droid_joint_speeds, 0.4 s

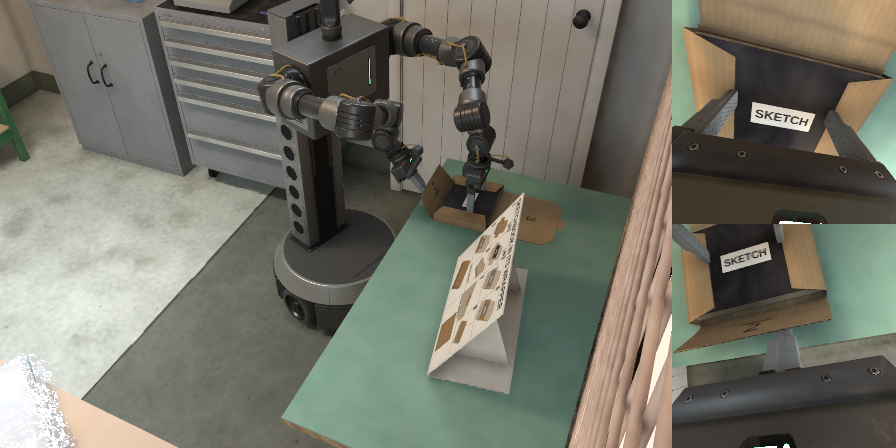R joints 103 8 -114 129 -70 -40 9, 484 -53 814, 57 21 -79, 35 -94 0, 0. L joints 101 -5 -120 61 -68 24 -2, 612 42 795, 1 0 -100, 35 -94 0, 110. Torso joints 599. Base. Camera 1519 -1311 2062, -58 50 -65, 69 72 -6

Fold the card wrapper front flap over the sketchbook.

[-0.06, 0.03, -0.01, -0.21, 0.17, 0.02, -0.29, 1.00, 0.00, 0.00, 0.00, 0.00, 0.00, 0.00, 0.00, 0.00, -0.001, 0.000, 0.000, 0.000]
